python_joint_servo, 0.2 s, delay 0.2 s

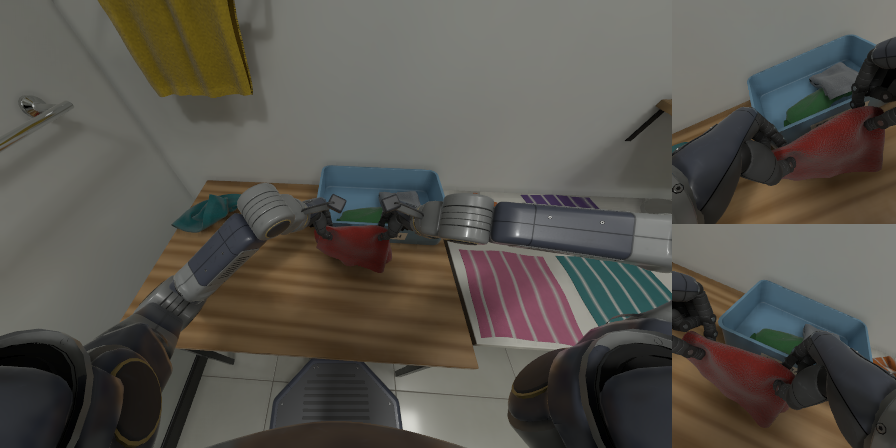R joints 57 98 -101 126 55 -52 94, 429 -112 164, -1 35 -94, 100 -5 -3, 0, tips 15 37 123, 16 59 125, 7 45 63, -10 43 56, -22 42 51. L joints 29 45 -64 118 30 -93 60, 437 16 159, -5 -33 -94, -100 7 3, 1, tips 15 -35 124, 16 -57 125, 6 -45 62, -10 -43 56, -22 -42 51. Torso joints 501. Base. Head 0 52. Camera 108 -1 615, 61 0 -79, 0 -100 0
right.servo_j([0.996, 1.713, -1.760, 2.198, 0.954, -0.907, 1.648])
right.gripper.move(0.000)
right.move_thumb(0.015, 0.037, 0.123)
right.move_index(0.016, 0.059, 0.125)
right.move_middle(0.007, 0.045, 0.063)
right.move_ring(-0.010, 0.043, 0.056)
right.move_little(-0.022, 0.042, 0.051)
left.servo_j([0.505, 0.785, -1.123, 2.060, 0.531, -1.627, 1.052])
left.gripper.move(0.001)
left.move_thumb(0.015, -0.035, 0.124)
left.move_index(0.016, -0.057, 0.125)
left.move_middle(0.006, -0.045, 0.062)
left.move_ring(-0.010, -0.043, 0.056)
left.move_little(-0.022, -0.042, 0.051)
torso.move(0.501)
base.move(0.000, 0.000, 0.000)
head.move(0.000, 0.908)

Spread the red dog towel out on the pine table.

right.servo_j([0.992, 1.689, -1.787, 2.027, 1.004, -0.812, 1.494])
right.move_thumb(0.016, 0.045, 0.120)
right.move_index(0.018, 0.049, 0.121)
right.move_little(-0.021, 0.041, 0.051)
left.servo_j([0.402, 0.840, -1.080, 1.861, 0.517, -1.502, 1.025])
left.gripper.move(0.000)
left.move_thumb(0.016, -0.046, 0.121)
left.move_index(0.018, -0.045, 0.121)
left.move_middle(0.006, -0.045, 0.063)
left.move_ring(-0.010, -0.044, 0.055)
left.move_little(-0.021, -0.041, 0.052)
base.move(0.000, 0.000, -0.001)
